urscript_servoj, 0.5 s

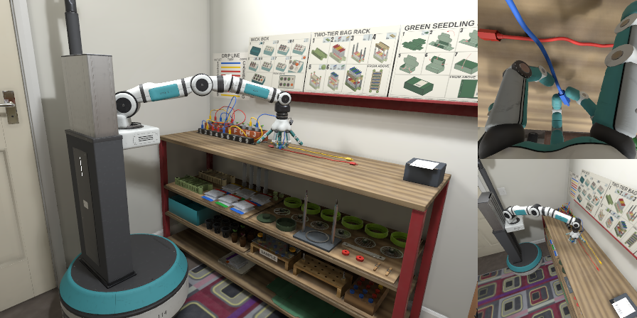R joints 37 69 35 2 75 103, 666 -435 813, 3 2 -100, -77 -64 -3, 27, tips 0 -21 134, 113 -36 129, 13 17 135, -14 17 135, -113 -37 129. Torso joints 563. Base. Camera -622 -1312 1173, 71 65 -27, 68 -74 2
servoj([0.6471, 1.2037, 0.6115, 0.0426, 1.3171, 1.7909])
rq_move(212)
set_thumb([0.000, -0.021, 0.134])
set_index([0.113, -0.036, 0.129])
set_middle([0.013, 0.017, 0.135])
set_ring([-0.014, 0.017, 0.135])
set_little([-0.113, -0.037, 0.129])
set_torso([0.563])
set_base([0.000, 0.000, 0.0000])

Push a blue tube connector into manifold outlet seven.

servoj([0.6471, 1.1805, 0.5894, 0.0406, 1.3620, 1.7930])
rq_move(237)
set_thumb([0.000, -0.019, 0.133])
set_middle([0.005, 0.014, 0.130])
set_ring([-0.005, 0.015, 0.131])
